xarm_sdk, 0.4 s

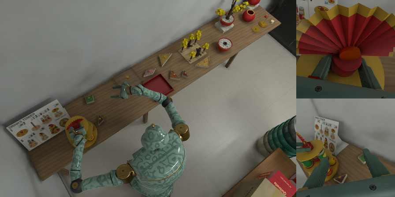R 632 -17 393, 60 71 -37, 76 -65 -1, 70. L 618 350 248, 82 -15 -56, -18 -98 0, 51. Base. Camera -111 262 1942, 32 -27 -91, -59 -81 4
right.set_servo_cartesian([631.7, -17.3, 393.0, -178.7, -68.4, 48.5])
right.set_gripper_position(537)
left.set_servo_cartesian([617.5, 350.3, 248.2, -179.7, -56.2, -10.4])
left.set_gripper_position(393)
base.move(0.0, 0.0, 0.0)

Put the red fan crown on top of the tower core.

right.set_servo_cartesian([631.5, -17.5, 393.1, -178.7, -68.4, 48.5])
left.set_servo_cartesian([616.7, 349.9, 236.1, -179.7, -56.2, -10.4])
left.set_gripper_position(362)
base.move(0.0, -0.2, 0.0)
